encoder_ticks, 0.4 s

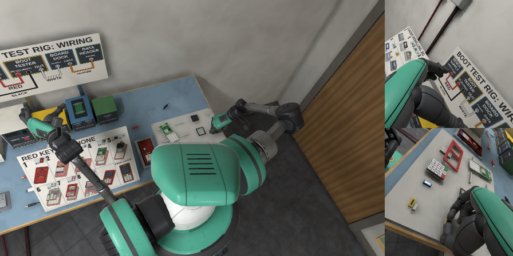R joints 89 84 -133 85 150 -47 -115, 314 -438 5, 1 1 -100, 28 96 1, 0, tips 18 35 106, 19 57 107, 7 43 68, -10 40 61, -21 39 55. L joints 26 -8 5 133 -11 -76 73, 541 239 460, 86 -44 -27, -47 -88 -4, 96, tips 15 12 123, 21 -106 124, 4 -106 125, -13 -107 122, -28 -104 102. Torso joints 341. Base. Camera -147 215 1326, 36 -36 -86, -56 -82 11
3056,3005,532,3010,3749,1513,736,0,18,35,106,19,57,107,7,43,68,-10,40,61,-21,39,55,2349,1952,2109,3563,1923,1178,2882,96,15,12,123,21,-106,124,4,-106,125,-13,-107,122,-28,-104,102,341,0,0,2048

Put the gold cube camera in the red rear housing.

3081,3031,545,3050,3692,1509,793,0,18,40,103,20,51,104,7,43,64,-10,41,57,-21,40,52,2349,1952,2110,3563,1924,1178,2882,96,15,12,123,21,-106,124,4,-106,125,-13,-107,122,-28,-104,102,341,0,0,2048
